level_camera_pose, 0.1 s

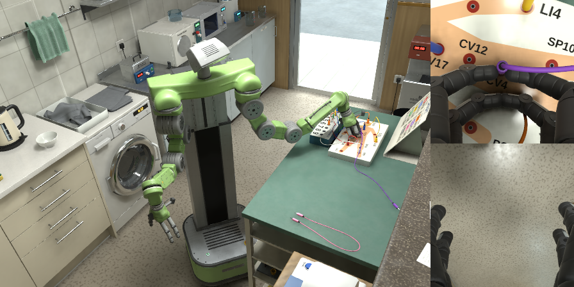R -349 1293 1196, 3 100 3, 71 0 -71, 126, tips 18 -74 147, 18 74 147, -18 74 147, -18 -74 147. L 672 1260 1767, 43 90 -12, -28 0 -96, 6, tips 17 10 130, 18 -12 130, -18 -5 131, -18 5 131. Base. Camera 2111, -5 57 82, 100 9 0
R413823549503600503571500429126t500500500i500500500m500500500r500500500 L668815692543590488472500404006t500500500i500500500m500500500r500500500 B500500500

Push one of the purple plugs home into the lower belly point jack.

L668817692542590488472500404000t501485489i500523485m500524481r500476481
